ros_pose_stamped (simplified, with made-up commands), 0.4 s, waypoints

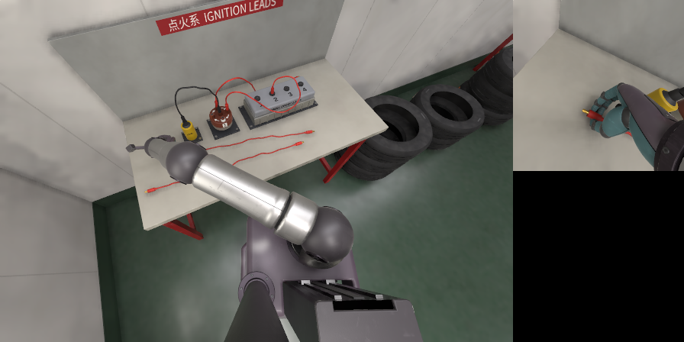R 507 588 15, -2 16 -99, 99 14 0, 14, tips 15 31 124, 24 60 125, 7 60 125, -10 40 66, -22 39 60. Base. Camera 3 156 837, 43 -1 -90, -2 -100 0
pose: {position: {x: 0.5067, y: 0.5878, z: 0.0155}, orientation: {x: -0.652, y: -0.754, z: -0.054, w: 0.059}}
gripper: {position: 0.0136}
thumb: {thumb_x: 0.0148, thumb_y: 0.0313, thumb_z: 0.1243}
index: {index_x: 0.0241, index_y: 0.0596, index_z: 0.1255}
middle: {middle_x: 0.0067, middle_y: 0.0603, middle_z: 0.1246}
ring: {ring_x: -0.0101, ring_y: 0.0404, ring_z: 0.0660}
little: {little_x: -0.0215, little_y: 0.0390, little_z: 0.0595}
base: {forward: 0.0000, left: 0.0000, turn_left: 0.000}

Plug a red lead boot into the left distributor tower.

pose: {position: {x: 0.5063, y: 0.5879, z: 0.0146}, orientation: {x: -0.652, y: -0.754, z: -0.054, w: 0.060}}
gripper: {position: 0.0000}
thumb: {thumb_x: 0.0166, thumb_y: 0.0465, thumb_z: 0.1194}
index: {index_x: 0.0231, index_y: 0.0532, index_z: 0.1235}
middle: {middle_x: 0.0056, middle_y: 0.0553, middle_z: 0.1222}
ring: {ring_x: -0.0100, ring_y: 0.0404, ring_z: 0.0630}
little: {little_x: -0.0205, little_y: 0.0390, little_z: 0.0565}
base: {forward: 0.0000, left: 0.0002, turn_left: 0.000}
